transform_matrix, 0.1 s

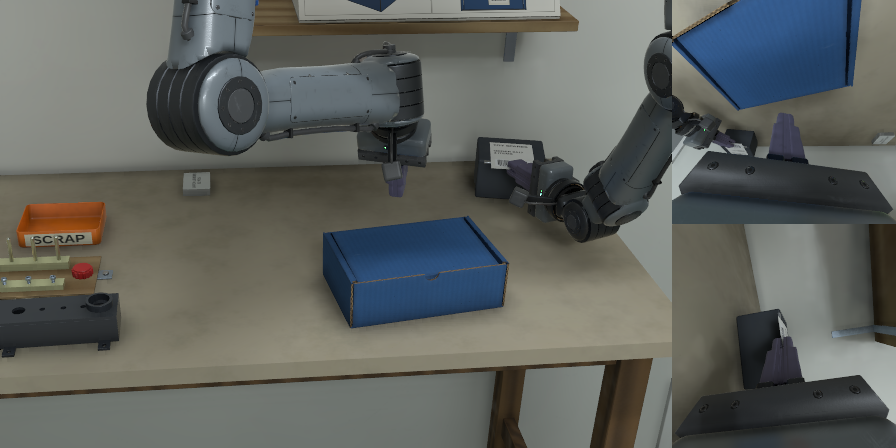R 421 -254 76, 98 21 -3, 3 1 100, 2. L 225 16 157, 38 -19 -90, 43 90 0, 0. Base. Camera -969 351 746, 87 -18 -47, -19 -98 2
right matrix: -0.211 0.030 0.977 0.421 0.977 0.007 0.211 -0.254 0.000 1.000 -0.031 0.076; gripper: 0.002
left matrix: -0.815 0.434 0.384 0.225 0.393 0.901 -0.186 0.016 -0.426 -0.001 -0.905 0.157; gripper: 0.000
base: 0.000 0.000 0.000

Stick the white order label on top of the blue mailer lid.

right matrix: -0.211 0.032 0.977 0.421 0.977 0.007 0.211 -0.254 0.000 0.999 -0.032 0.076; gripper: 0.000
